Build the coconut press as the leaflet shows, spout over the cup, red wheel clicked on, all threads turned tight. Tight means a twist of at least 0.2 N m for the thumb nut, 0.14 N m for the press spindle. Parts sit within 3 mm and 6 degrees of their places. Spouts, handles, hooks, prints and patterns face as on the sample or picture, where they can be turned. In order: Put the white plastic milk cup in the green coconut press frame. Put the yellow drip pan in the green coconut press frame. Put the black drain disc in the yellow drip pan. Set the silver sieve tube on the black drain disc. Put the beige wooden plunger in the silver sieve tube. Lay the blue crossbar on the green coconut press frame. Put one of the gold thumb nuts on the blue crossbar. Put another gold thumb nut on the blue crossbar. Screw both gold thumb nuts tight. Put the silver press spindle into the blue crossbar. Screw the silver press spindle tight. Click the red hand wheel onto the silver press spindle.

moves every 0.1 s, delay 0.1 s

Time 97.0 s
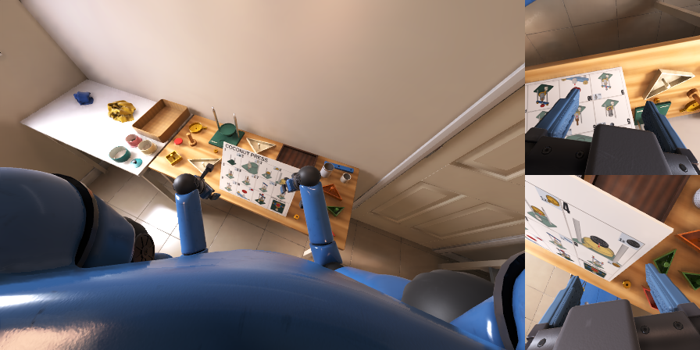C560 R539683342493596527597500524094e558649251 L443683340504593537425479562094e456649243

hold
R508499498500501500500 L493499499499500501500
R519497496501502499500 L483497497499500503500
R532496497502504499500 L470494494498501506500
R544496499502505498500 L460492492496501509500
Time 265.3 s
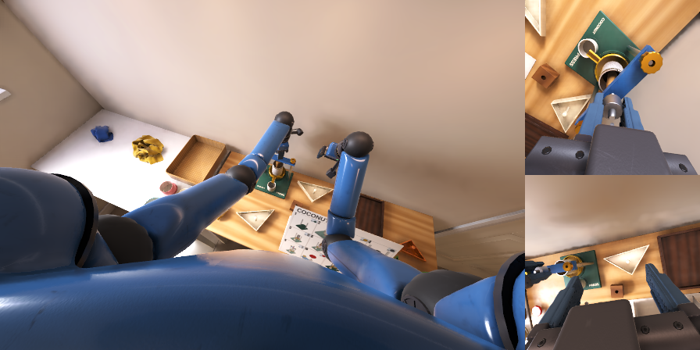C560 R575649359506591541593511464094e564644272 L525681387500600500484500599027e487618317

hold
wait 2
L500500499500523500500
L500500499500546500500
L500500499500554500500
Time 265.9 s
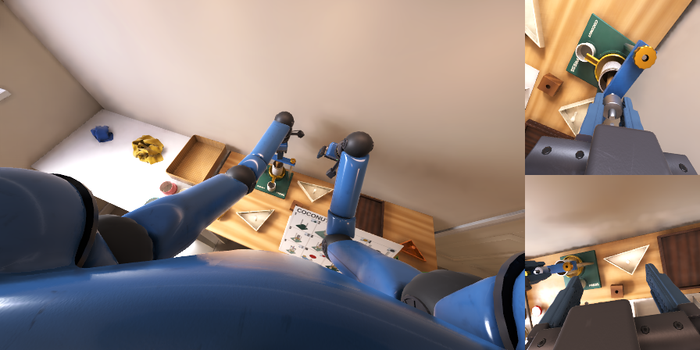C560 R575649359506591541593511464094e564644272 L525681387500600500509500600027e487618317

L500500499500554500500
L500501499500554500500
L500501499500554500500
L500501500500554500500
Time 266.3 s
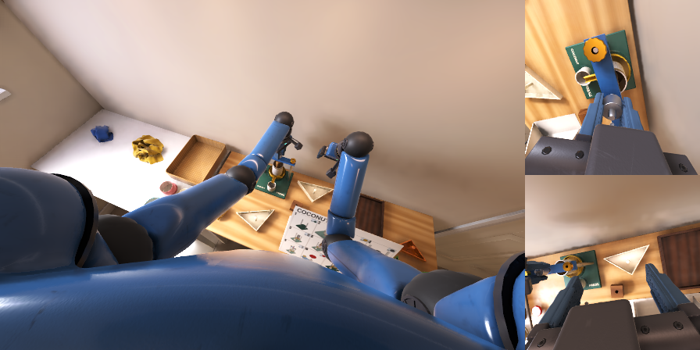C560 R576649359506591541593511464094e564644272 L525682387500600500579500561027e487618317

L500501500500554500500
L500501500500555500500
L500501500500555500500
L501501500500554500500
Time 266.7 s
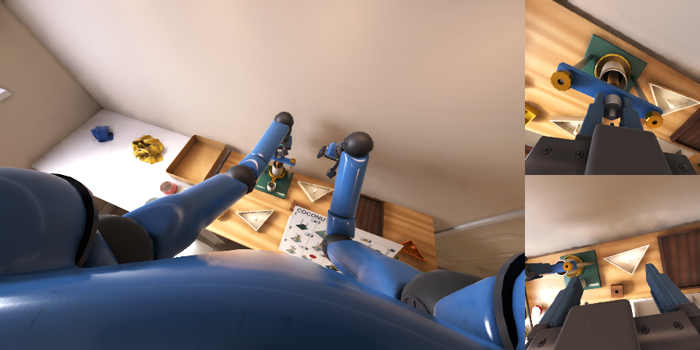C560 R576649359506591541593511464094e564644272 L525682387500600500598500482027e487618318

L501501500500554500500
L501501500500554500500
L501501500500554500500
L501501499500555500500
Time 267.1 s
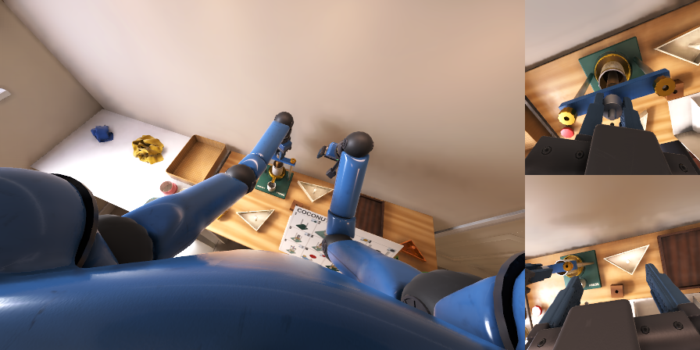C560 R576649359506591541593511464094e564644272 L525682388500600500553500415027e487617318

L501501499500554500500
L501501499500554500500
L501501499500554500500
L501501499500554500500
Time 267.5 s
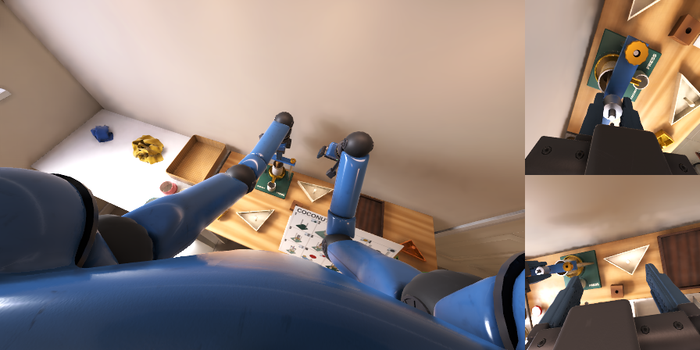C560 R576649359506591541593511464094e564644272 L525682387500600500472500404027e487617318

L501501499500555500500
L501501499500555500500
L501501499500550500510
L501501499500531500509
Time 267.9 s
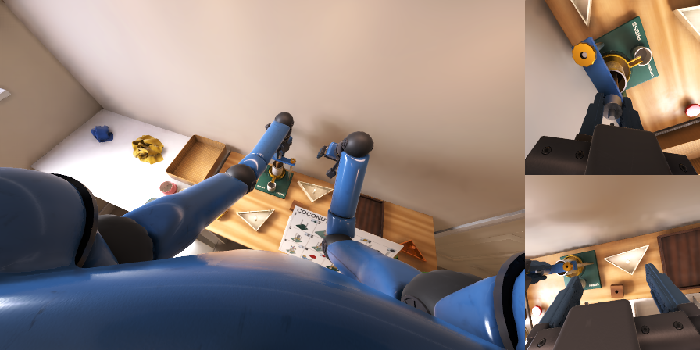C560 R576649359506591541593511464094e564644272 L525682388500600500411499455027e487617318

L501500499500507500500
L501500499500478500500
L500499500501456500500
L500499500500447500500
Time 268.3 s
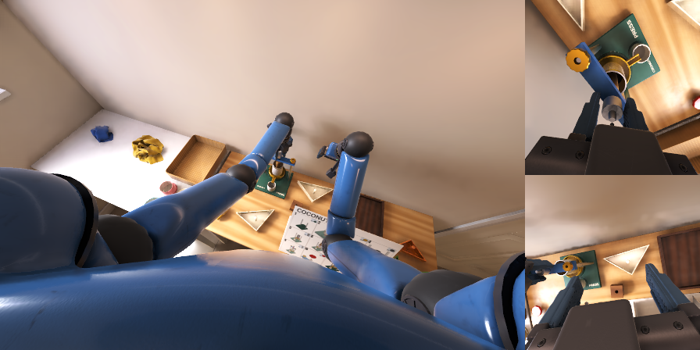C560 R575649359506591541593511464094e564644272 L525683387500600500414499449036e487617318

L500500499500446500500
L500500500500446500500
L500500500500446500500
L500499500500446500500
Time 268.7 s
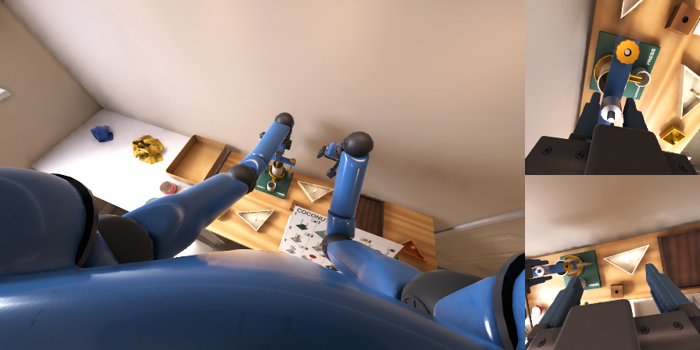C560 R576649359506591541593511464094e564644272 L525683387500600500479500402036e487617318

L500499500500446500500
L500500500500446500500
L500500500500446500500
L499499500500446500500
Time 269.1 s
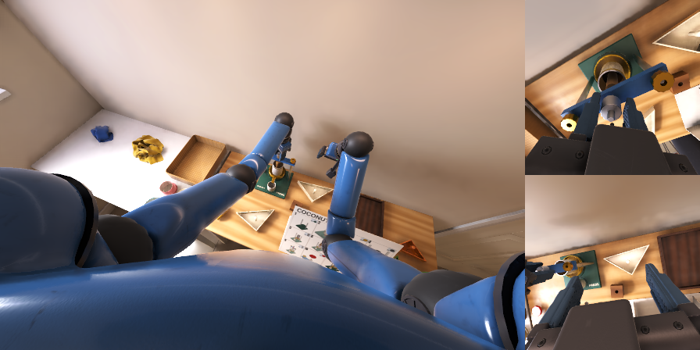C560 R575649359506591541593511464094e564644272 L525683387500600500559500419036e487617318

L500499500500446500500
L500500499500446500500
L500500499500446500500
L500500500500446500500
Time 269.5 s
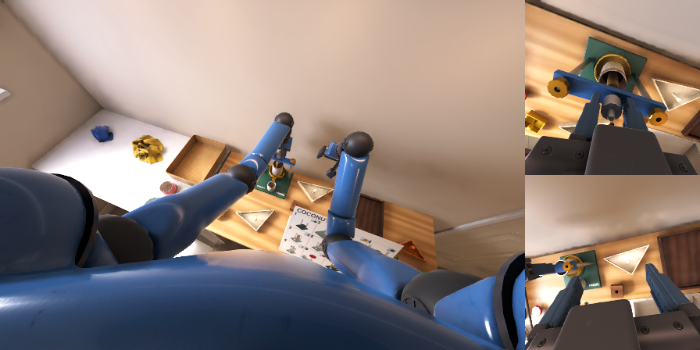C560 R575649359506591541593511464094e564644272 L525683387500600500599500489036e487617318

L500500500500446500500
L500499500500446500500
L500499500500446500500
L500500500500446500500
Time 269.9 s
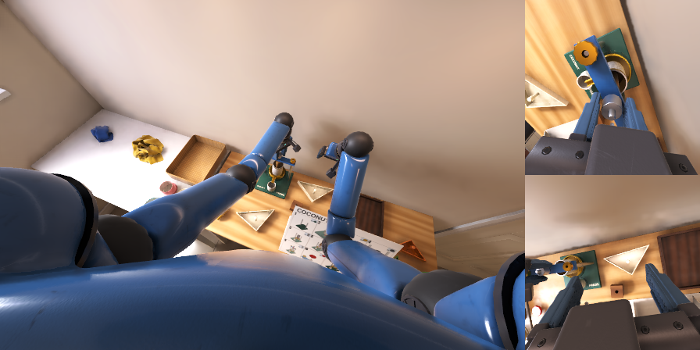C560 R575649359506591541593511464094e564644272 L525683387500600500575500566036e487617318

L500500499500447500500
L500499500501446500500
L500500500500450500484
L500500499500469500500
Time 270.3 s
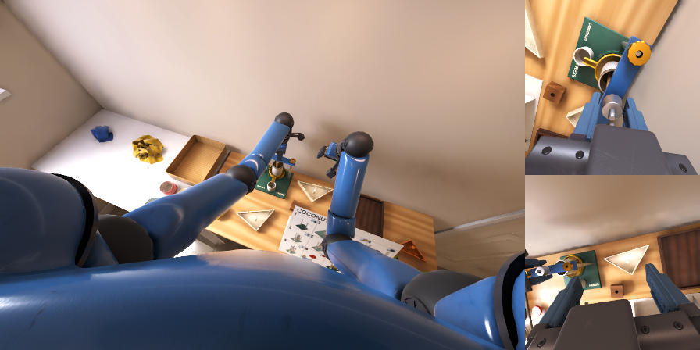C560 R575649359506591541593511464094e564644272 L525683387500600500503500600036e487618317

L499499500500493500500
L500500500500521500500
L500500499500544500500
L500500499500553500500
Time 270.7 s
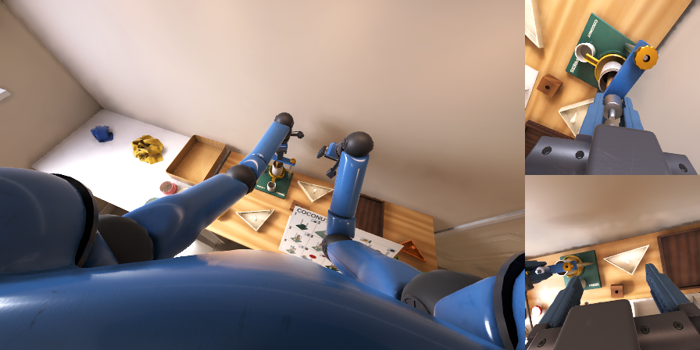C560 R575649359506591541593511464094e564644272 L525683387500600500509500600027e487618317

L500500499500554500500
L500500499500554500500
L500500500500554500500
L500501500500554500500
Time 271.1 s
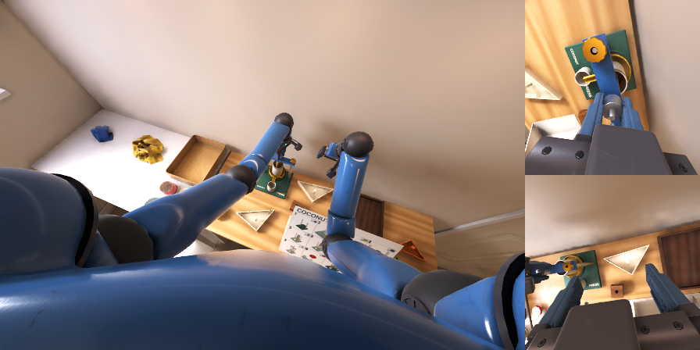C560 R575649359506591541593511464094e564644272 L525683387500600500579500561027e487618317

L500501500500554500500
L500501500500555500500
L500501500500555500500
L501501500500554500500
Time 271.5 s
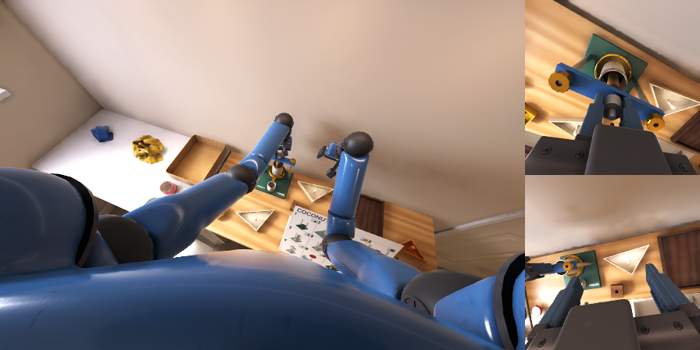C560 R576649359506591541593511464094e564644272 L525683387500600500598500481027e487618318

L501501500500554500500
L501501500500554500500
L501501500500554500500
L501501500500554500500
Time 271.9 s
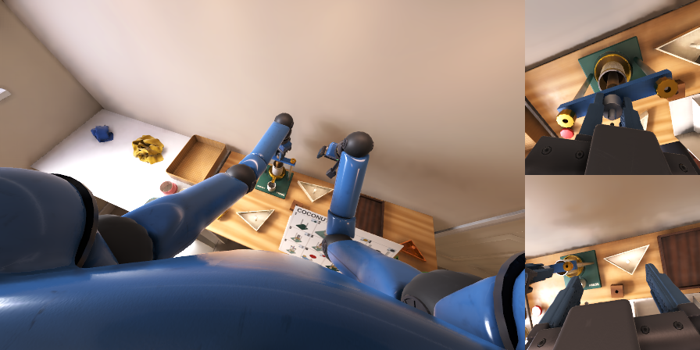C560 R576649359506591541593511464094e564644272 L525683387500600500553500415027e487617318

L501501499500554500500
L501501499500555500500
L501501499500554500500
L501501499500554500500
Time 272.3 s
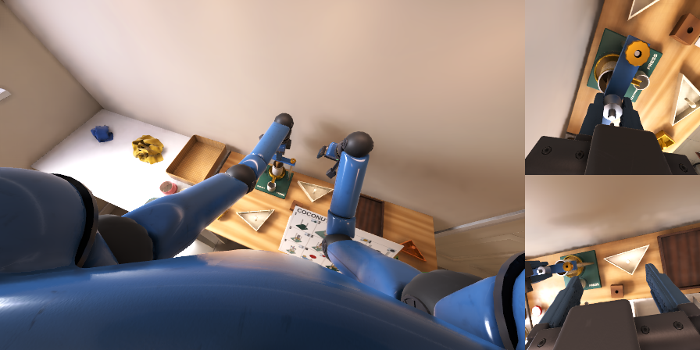C560 R576649359506591541593511464094e564644272 L525684387500600500472500404027e487617318

L501501499500555500500
L501501499500554500500
L501501499500550500510
L501501498500531500509
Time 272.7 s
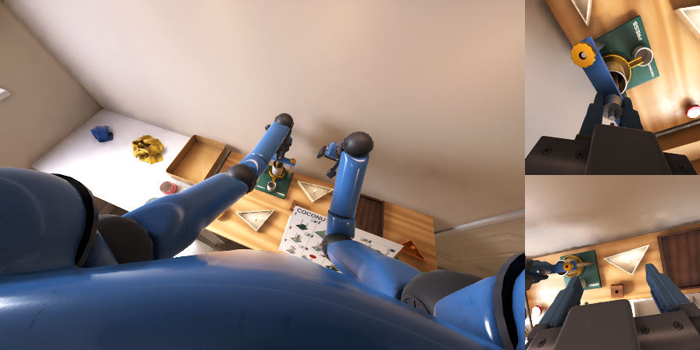C560 R576649359506591541593511464094e564644272 L525684388500600500411500455027e487617318

hold
hold
L501500499500500500500
hold
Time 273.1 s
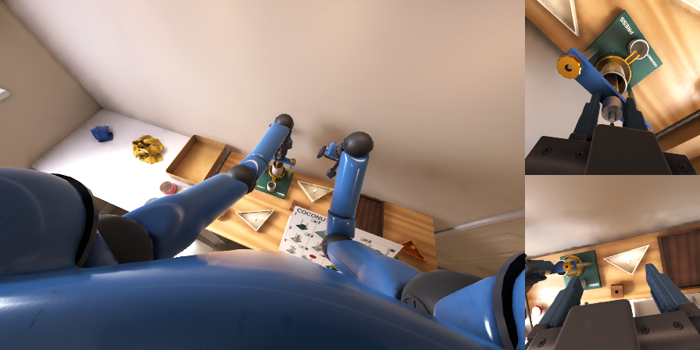C560 R575649359506591541593511464094e564644272 L525684387500600500404500472036e487618317

hold
hold
hold
hold
L500500499500477500500
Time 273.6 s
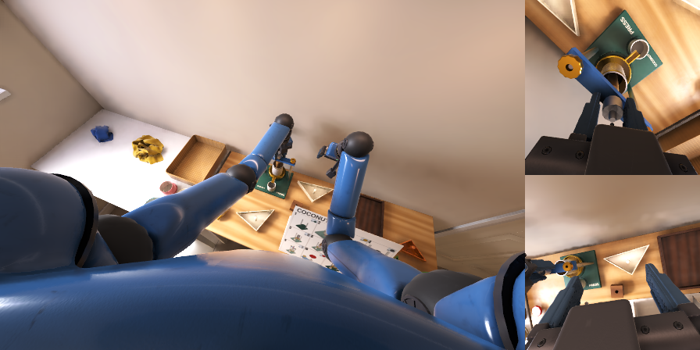C560 R576649359506591541593511464094e564644272 L525684387500600500404500472036e487617318

L500499499500454500500
L500499500500447500500
L499500500500446500500
L499500500500445500500
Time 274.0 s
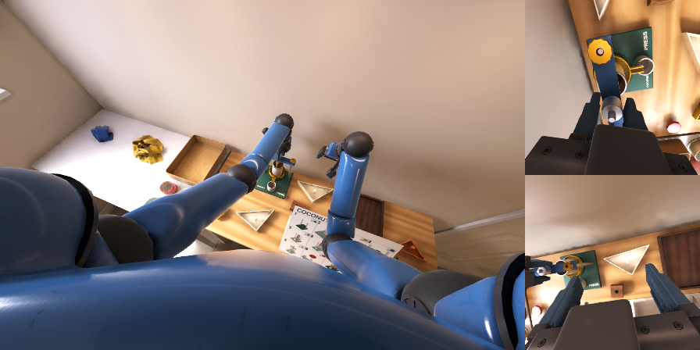C560 R575649359506591541593511464094e564644272 L525684387500600500441500419036e487617318

L500500500500446500500
L500499500500446500500
L500499499500446500500
L500500499500446500500
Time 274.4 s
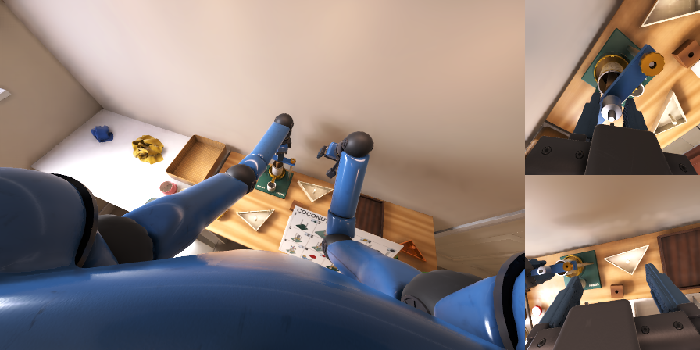C560 R575649359506591541593511464094e564644272 L525684387500600500521500402036e487617318

L500500500500446500500
L500500500500446500500
L500499500500450500484
L500499500500469500500
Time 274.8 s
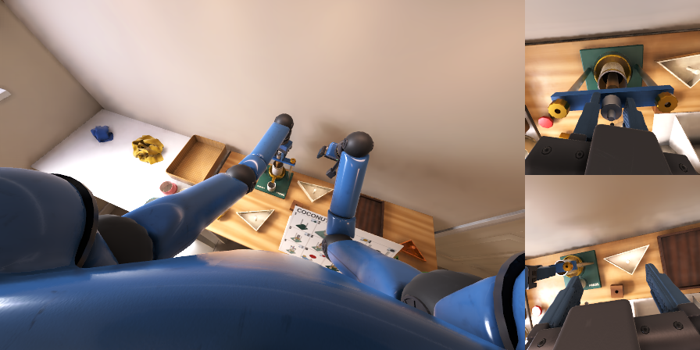C560 R575649359506591541593511464094e564644272 L525684387500600500586500449036e487617318

L500500500500492500500
L500500500500518500500
L501500499500538499500
L501500499500545500500
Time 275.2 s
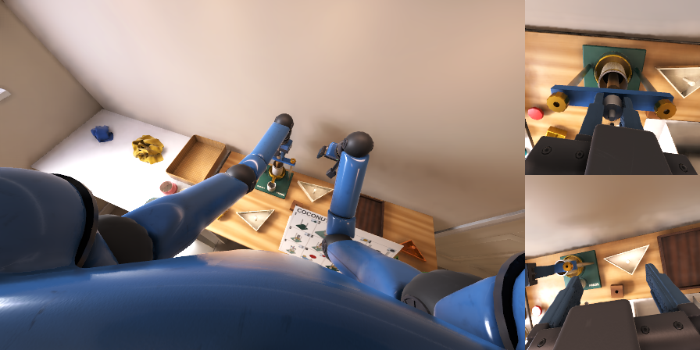C560 R576649359506591541593511464094e564644272 L525684387500600500585500447027e487617318

L501500499500547500500
L501500499500547500500
L501500499500546500500
L501500499500546500500
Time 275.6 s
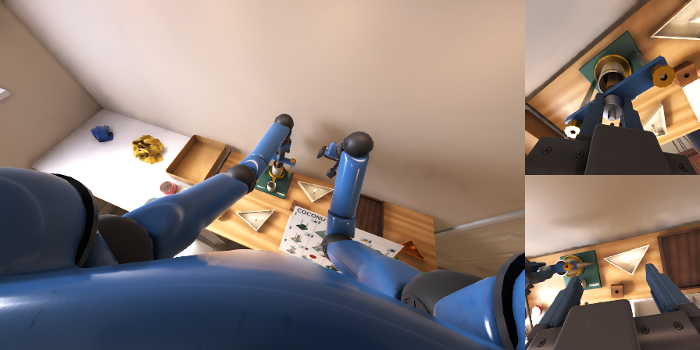C560 R576649359506591541593511464094e564644272 L525684387500600500529500404027e487617317

L501500499500547500500
L501500499500547500500
L501500499500546500500
L501500499500546500500
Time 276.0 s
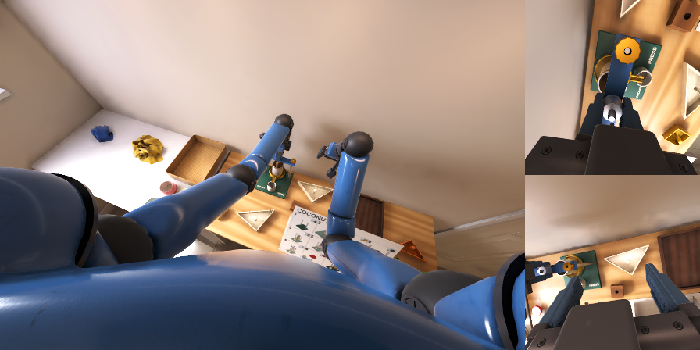C560 R576649359506591541593511464094e564644272 L525684387500600500459500409027e487618317

L501500499500547500500
L501500499500547500500
L501500499500543500510
L501500499500526500509
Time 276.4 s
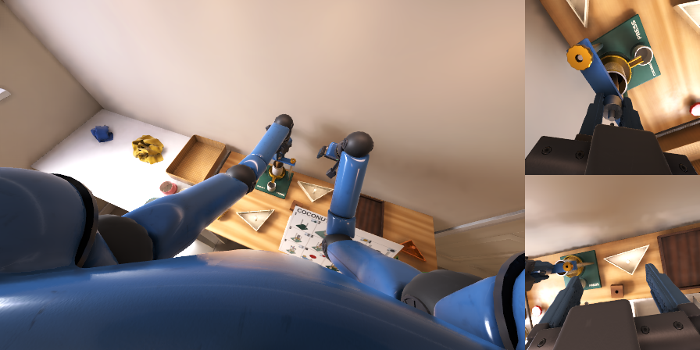C560 R576649359506591541593511464094e564644272 L525685387500600500409500458027e487618317

L501500499500505500500
L500500499500480500500
L500499500500460500500
L499500500500452500500
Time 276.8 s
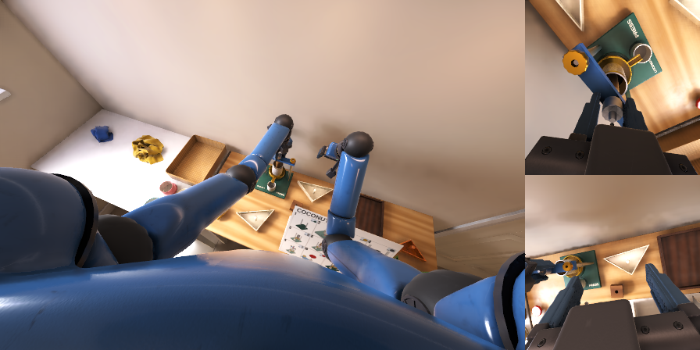C560 R575649359506591541593511464094e564644272 L525685387500600500413500451036e487618318

L499500500500451500500
L500500500500451500500
L500499500500451500500
L500499499500451500500
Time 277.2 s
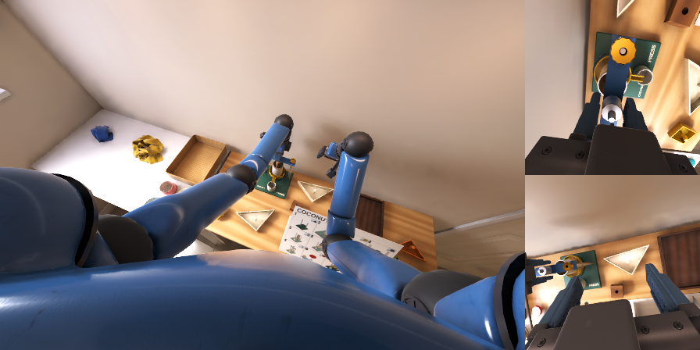C560 R576649359506591541593511464094e564644272 L525685387500600500470500405036e487617318

L500500499500451500500
L500500500500451500500
L500499500500451500500
L500499500500451500500
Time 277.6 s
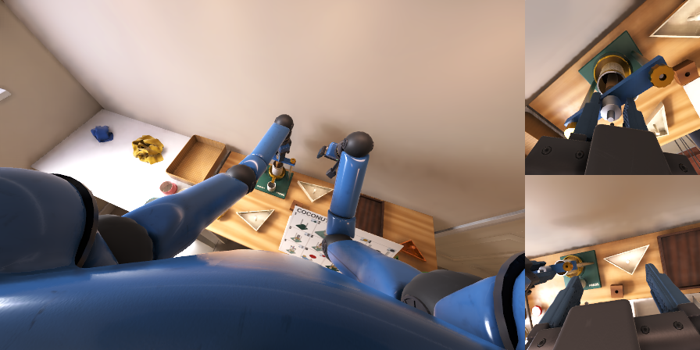C560 R575649359506591541593511464094e564644272 L525685387500600500544500410036e487617318

L500500500500452499500
L500500500500451499500
L499500499500451500500
L500499499500451500500
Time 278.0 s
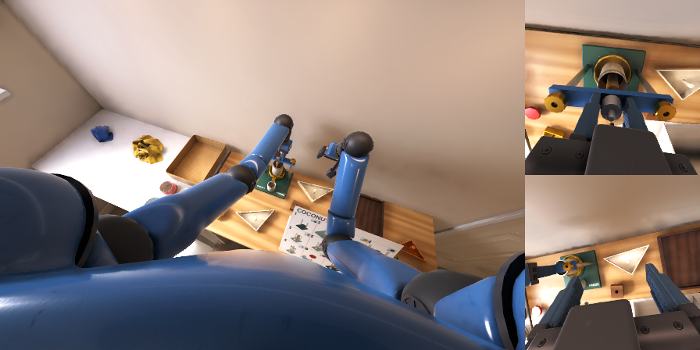C560 R575649359506591541593511464094e564644272 L525685387500600500593500464036e487618318

L500500500500455500480
L500500500500472500500
L500499500500493500500
L500500500500518500500
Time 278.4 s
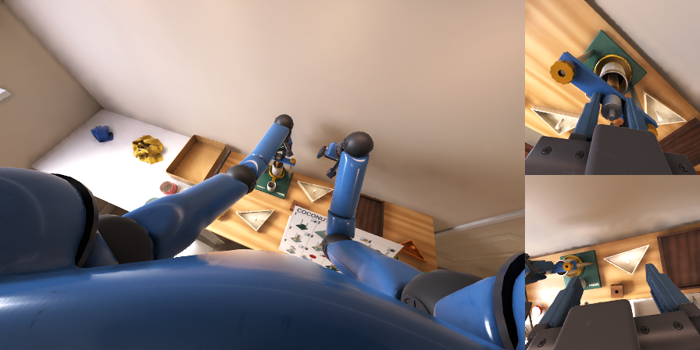C560 R575649359506591541593511464094e564644272 L525685387500600500599500516036e487618318

L500500500500538500500
L500500500500546500500
L501500500500546500500
L501500500500546500500
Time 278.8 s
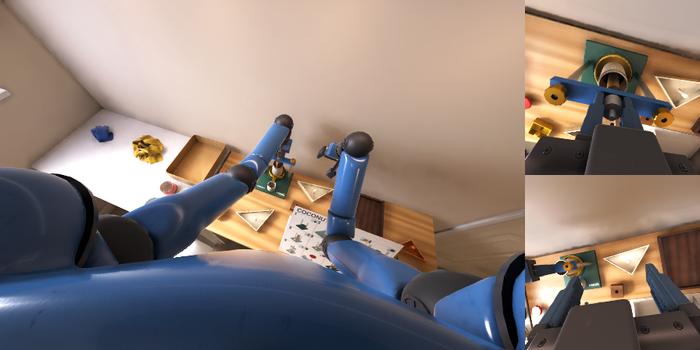C560 R576649359506591541593511464094e564644272 L525685387500600500592500461027e487618318

L501500500500547500500
L501500500500547500500
L501500500500547500500
L501500499500546500500
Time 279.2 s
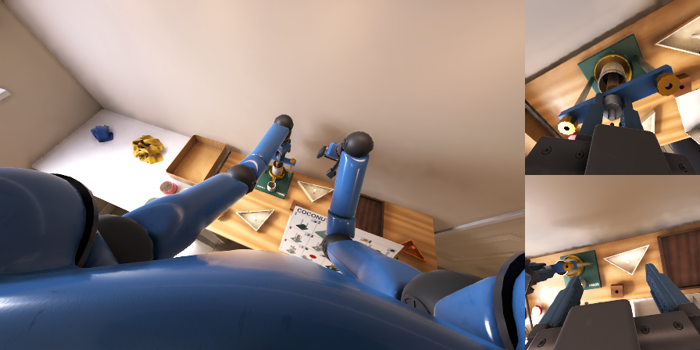C560 R576649359506591541593511464094e564644272 L525685387500600500544500410027e487618318

L501500499500546500500
L501500499500546500500
L501500499500547500500
L501500499500547500500
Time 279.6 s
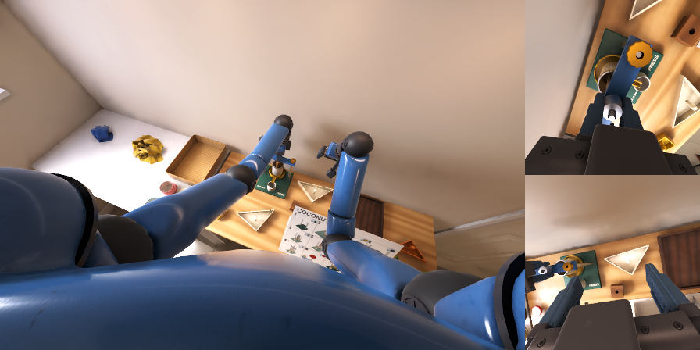C560 R576649359506591541593511464094e564644272 L525685387500600500475500403027e487618317

L501500499500544500500
L501500499500528500500
hold
hold
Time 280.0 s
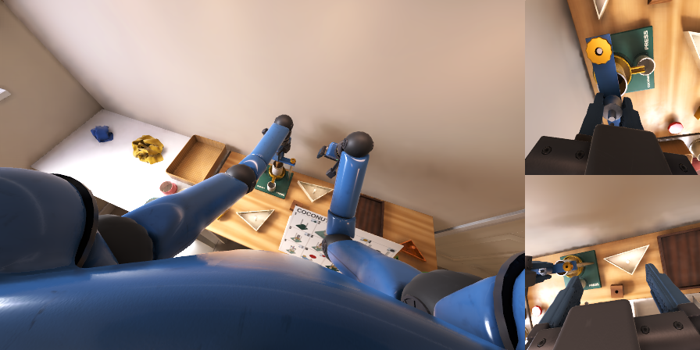C560 R575649359506591541593511464094e564644272 L525685387500600500432500427027e487617318

hold
L500500499500502500511
hold
hold
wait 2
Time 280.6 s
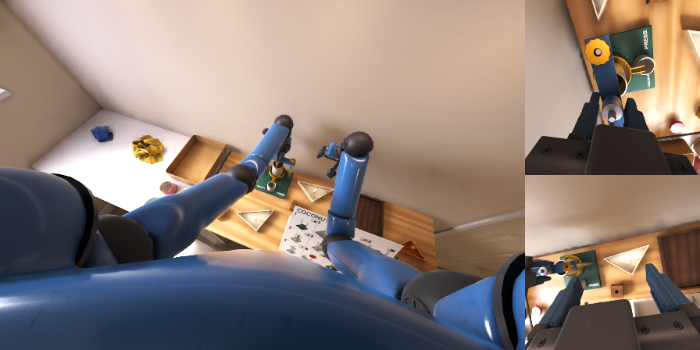C560 R575649359506591541593511464094e564644272 L525685387500600500431500428038e487617318

L500500500
L500493500
L500479500
L496469500501498499500
